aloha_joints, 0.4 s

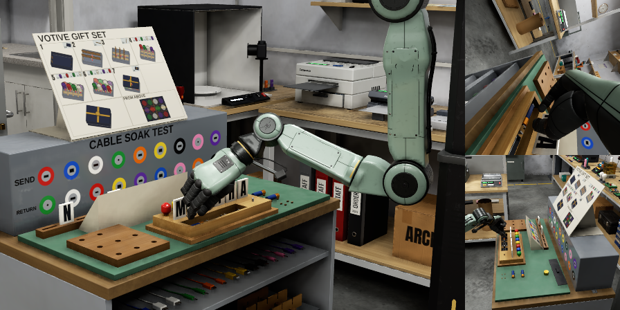R joints -10 -12 123 29 -70 -83, 493 160 75, 56 -5 -83, 15 99 4, 6, tips 20 38 148, 21 74 150, 8 53 90, -13 48 80. Torso joints 727. Base. Camera -462 1568 627, 51 -83 -24, -85 -52 1
[-0.166, -0.203, 2.140, 0.509, -1.214, -1.444, 0.05, 0.020, 0.038, 0.148, 0.021, 0.074, 0.150, 0.008, 0.053, 0.090, -0.013, 0.048, 0.080, 0.727, 0.000, 0.000, 0.000]

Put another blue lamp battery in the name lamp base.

[0.001, -0.171, 2.248, 0.585, -1.432, -1.495, 0.26, 0.020, 0.021, 0.149, 0.019, 0.091, 0.150, 0.008, 0.053, 0.090, -0.013, 0.048, 0.081, 0.727, 0.000, 0.000, 0.000]
